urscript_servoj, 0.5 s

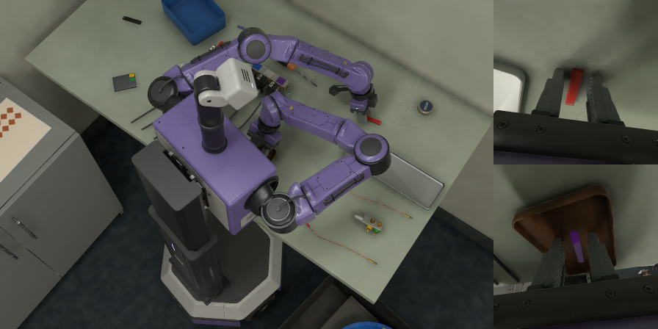R joints 103 16 77 124 97 88 62, 201 4 28, -43 -8 -90, 18 -98 0, 32. L joints 112 -12 47 58 -21 -61 0, 573 -119 16, 11 -24 -97, 91 42 0, 32. Torso joints 684. Base. Camera -335 -621 1714, 26 33 -90, 75 -66 -2
servoj([1.8010, 0.2869, 1.3393, 2.1701, 1.6852, 1.5398, 1.0846]) # right
rq_move(168) # right
servoj([1.9633, -0.2127, 0.8178, 1.0136, -0.3676, -1.0721, 0.0015]) # left
rq_move(168) # left
set_torso([0.684])
set_base([0.000, 0.000, 0.0000])

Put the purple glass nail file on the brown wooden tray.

servoj([1.9645, 0.4851, 1.4377, 2.1819, 1.7894, 1.7789, 0.8590]) # right
rq_move(92) # right
servoj([2.0436, -0.1600, 0.8852, 1.0232, -0.3318, -1.1926, 0.0347]) # left
rq_move(106) # left
set_torso([0.683])
set_base([0.000, 0.000, -0.0001])
